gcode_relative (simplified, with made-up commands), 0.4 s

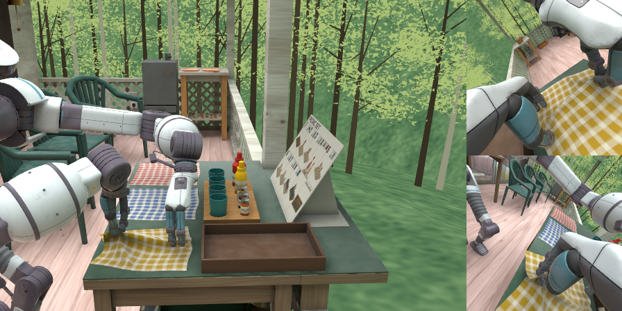R 625 -85 62, -1 0 -100, -29 96 0, 0, tips 22 44 153, 34 57 153, 6 56 152. L 788 -38 44, 0 0 -100, -28 96 0, 58, tips 21 -19 153, 30 -97 155, 6 -97 155. Base. Camera 1215 -1056 633, -24 92 -31, 97 26 1

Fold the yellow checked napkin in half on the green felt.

T2 G91 G1 X-0.5 Y-0.4 Z-5.7
